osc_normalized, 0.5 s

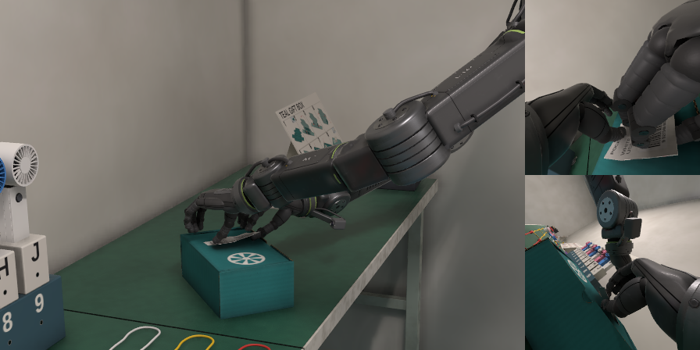R 583 129 904, 55 59 -59, 21 59 78, 19, tips 12 24 104, 18 55 105, 3 56 105, -11 53 101, -24 53 91. L 659 157 904, 40 -13 -91, -87 27 -42, 29, tips 13 -19 105, 18 -61 105, 4 -60 105, -11 -61 102, -23 -62 91. Base. Camera 166 1533 1369, 26 -93 -24, -96 -27 -1

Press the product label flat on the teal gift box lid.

[-0.002, 0.000, 0.002, 0.000, 0.000, 0.000, 0.44, 0.002, 0.006, 0.005, 0.000, -0.013, -0.005, 0.006, -0.006, 0.000, 0.000, 0.010, 0.006, 0.007, 0.022, 0.002, -0.002, 0.000, 0.005, 0.000, 0.000, 0.000, 0.05, 0.001, 0.007, -0.004, 0.000, 0.000, 0.000, 0.000, 0.000, 0.000, 0.000, 0.000, 0.000, 0.000, 0.000, 0.000, 0.000, 0.000, 0.000]
